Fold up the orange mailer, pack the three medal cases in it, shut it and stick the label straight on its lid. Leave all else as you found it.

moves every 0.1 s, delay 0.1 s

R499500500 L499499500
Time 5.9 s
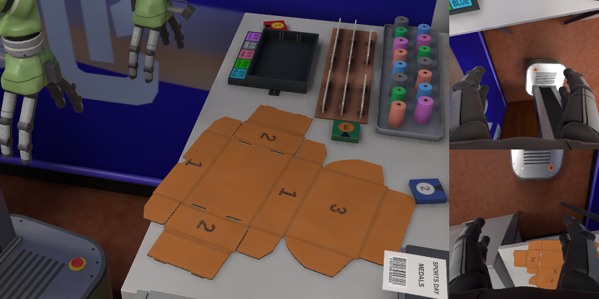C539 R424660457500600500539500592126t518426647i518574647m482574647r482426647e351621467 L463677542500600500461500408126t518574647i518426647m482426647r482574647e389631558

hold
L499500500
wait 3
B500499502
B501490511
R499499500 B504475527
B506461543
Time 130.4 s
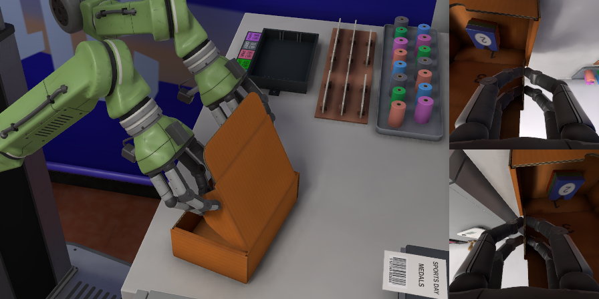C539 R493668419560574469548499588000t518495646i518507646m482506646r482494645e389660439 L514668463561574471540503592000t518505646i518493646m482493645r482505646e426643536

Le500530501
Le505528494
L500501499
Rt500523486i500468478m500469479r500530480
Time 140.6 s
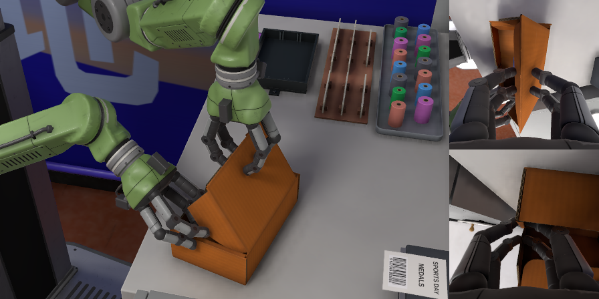C539 R489683419571553454545516588007t518486646i518509646m482504645r482488646e370661435 L506664442507600497589493455024t518520645i518480645m482480645r482518645e456627500

R500497501t500498499i500501499m500502499r500499499 Lt500494498i500510497m500510497r500491497
R495493503t500494500i500509500m500511501r500495500
R486488509m500513502r500494501 Lm500509497
R480485513t500497501e488497489 Lr500492498
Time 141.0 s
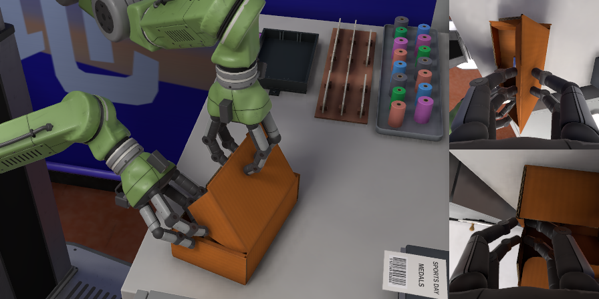C539 R489682420571553453545516588013t518482645i518511646m482508645r482486645e370661434 L507664442506600497589493455020t518518645i518483644m482482645r482517644e456627500

R478485514t500501501m500506501e489497487 Li500506498
R476485504t500500501i500504500m500505500r500497500e483494489 Lm500506498
R473485486
R471487473497497502500 L497503502498500497500
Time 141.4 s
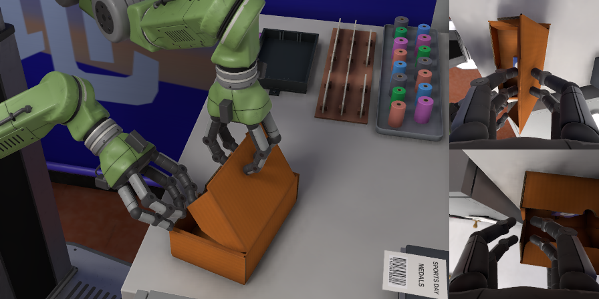C539 R480675424571553454545516588023t518480647i518519646m482519647r482481646e364659429 L507664442507600497589493455018t518518644i518483644m482483644r482517644e456628500

R473488470491492506500 L491507505495500491500i500505498
R484489472486489508500 L487512507493500486500t500498500i500504499m500504499r500494499
R499490472484487510500 L486514508492500484500i500503499r500495499
R515493473483486510500 L488515507492500484500m500503499e472528530
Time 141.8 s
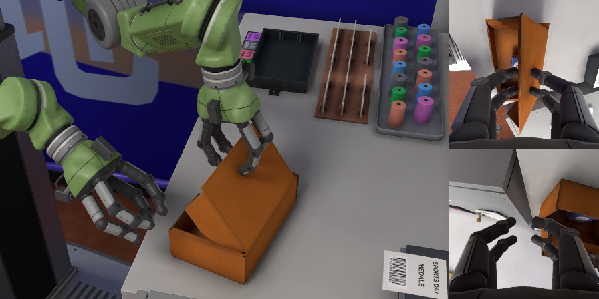C539 R469670412572553455534529589026t518479647i518521646m482521646r482479646e349652437 L504666443518598491587479456017t518517644i518484644m482484644r482516644e450635506

R527496478482486510500 L490516506492500484500t500499500i500501500m500502500r500497500e473524533
R533499482482486511500e522511503 L491517505493500484500t500501500i500499500m500501500r500498500e475525532
R535501485483486511500e542512498 L492518505493500484500m500499500r500500501e487515518
R536501485484486511500e525509497 L493518505492500484500i500499501r500501501e479520535
